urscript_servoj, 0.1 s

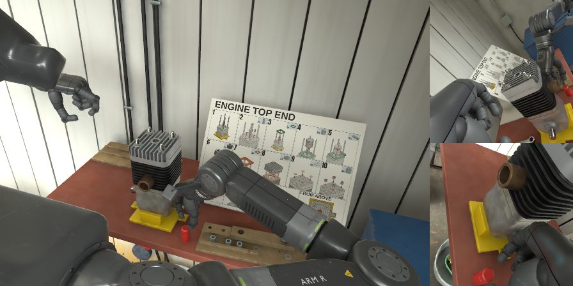R joints 77 55 -70 127 71 -65 20, 420 -120 68, -5 -1 -100, 64 77 -3, 18, tips 15 23 124, 16 69 125, 6 44 74, -10 40 66, -21 39 59. L joints 110 66 -84 108 131 -53 -36, 469 163 262, 11 -36 -93, -29 88 -38, 17, tips 17 -24 106, 17 -69 108, 6 -43 74, -10 -41 66, -22 -39 60. Torso joints 185. Base. Camera -108 -326 633, 82 23 -52, 30 -95 5
servoj([1.3361, 0.9608, -1.2210, 2.2101, 1.2327, -1.1290, 0.3540]) # right
rq_move(207) # right
set_thumb([0.015, 0.023, 0.124]) # right
set_index([0.016, 0.069, 0.125]) # right
set_middle([0.006, 0.044, 0.074]) # right
set_ring([-0.010, 0.040, 0.066]) # right
set_little([-0.021, 0.039, 0.059]) # right
servoj([1.9207, 1.1568, -1.4585, 1.8869, 2.2803, -0.9212, -0.6203]) # left
rq_move(210) # left
set_thumb([0.017, -0.024, 0.106]) # left
set_index([0.017, -0.069, 0.108]) # left
set_middle([0.006, -0.043, 0.074]) # left
set_ring([-0.010, -0.041, 0.066]) # left
set_little([-0.022, -0.039, 0.060]) # left
set_torso([0.185])
set_base([0.000, 0.000, 0.0000])

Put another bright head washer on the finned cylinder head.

servoj([1.3352, 0.9689, -1.2191, 2.2091, 1.2418, -1.1250, 0.3404]) # right
rq_move(209) # right
set_thumb([0.015, 0.025, 0.124]) # right
set_index([0.015, 0.069, 0.125]) # right
set_ring([-0.010, 0.041, 0.066]) # right
rq_move(208) # left
set_little([-0.021, -0.039, 0.060]) # left
set_base([0.000, 0.000, -0.0002])
